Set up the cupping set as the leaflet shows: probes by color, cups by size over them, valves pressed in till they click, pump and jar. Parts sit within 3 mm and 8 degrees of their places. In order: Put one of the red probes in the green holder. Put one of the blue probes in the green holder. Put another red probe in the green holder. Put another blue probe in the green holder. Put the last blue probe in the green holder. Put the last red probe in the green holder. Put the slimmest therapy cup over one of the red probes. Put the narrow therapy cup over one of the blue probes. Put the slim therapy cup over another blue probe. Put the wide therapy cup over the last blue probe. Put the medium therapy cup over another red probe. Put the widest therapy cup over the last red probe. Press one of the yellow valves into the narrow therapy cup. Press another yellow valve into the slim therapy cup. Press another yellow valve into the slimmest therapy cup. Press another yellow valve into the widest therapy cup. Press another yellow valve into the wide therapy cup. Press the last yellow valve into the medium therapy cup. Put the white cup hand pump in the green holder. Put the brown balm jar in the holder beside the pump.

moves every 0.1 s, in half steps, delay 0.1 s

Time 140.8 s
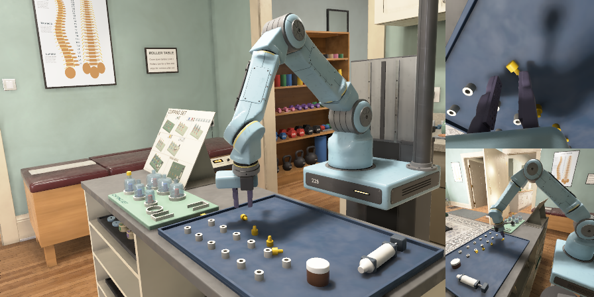C511 R512586474498598522600500508024e545474507

R498500505498452501500
R501500502498466501500
R500500500500482500500
R499500503
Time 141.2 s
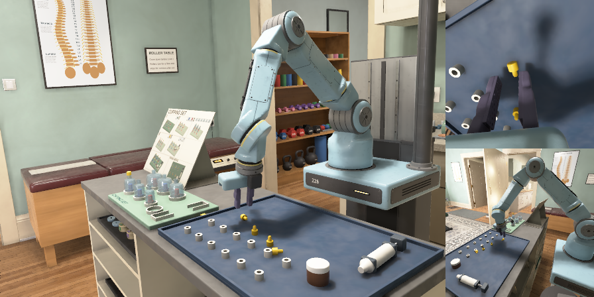C511 R511586475492598519592500539024e546473509

hold
hold
hold
R499506503487500494500
R498514505471500488500
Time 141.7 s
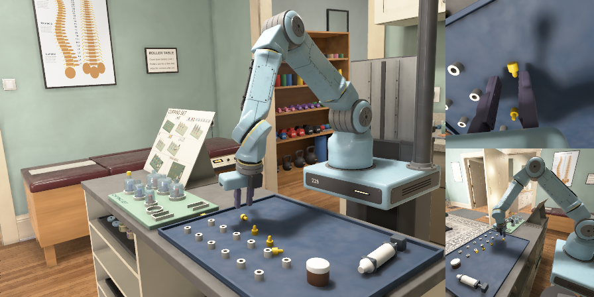C511 R511586475491598519591500541024e546473509

R493518509458502480500e452506578
R495522509449502475500e440516593
R494522507451502479500
R494518502458502482500
